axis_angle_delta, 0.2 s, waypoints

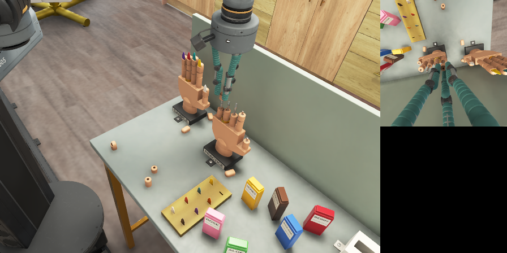R 665 64 223, 0 0 -100, -97 23 0, 16. Base. Camera 625 -529 682, -5 70 -71, 99 11 4

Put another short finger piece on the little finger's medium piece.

position: 0.0 0.0 -0.6; rotation: 0.52 -0.80 0.30 0.1; gripper: 1.1
base: 0.0 0.0 0.0
